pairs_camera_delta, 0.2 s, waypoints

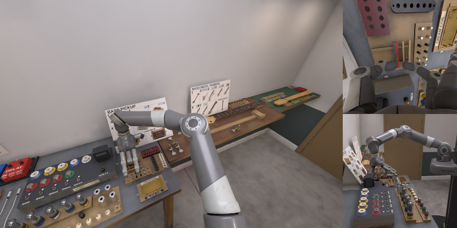R -241 273 806, 8 90 42, 30 38 -87, 12, tips 0 -19 158, 30 125 157, 0 16 160, -30 125 157. Base. Camera 745, 0 -81 -58

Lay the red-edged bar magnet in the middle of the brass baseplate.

position x=+1 y=+12 z=+11 rotation rx=-1.8 ry=-4.6 rz=-2.9 grip=-1 thumb thumb_x=+0 thumb_y=+0 thumb_z=+0 index index_x=+0 index_y=+0 index_z=+0 middle middle_x=+0 middle_y=+0 middle_z=+0 ring ring_x=+0 ring_y=+1 ring_z=-1 | base forward=+0 left=+0 turn_left=+0.0
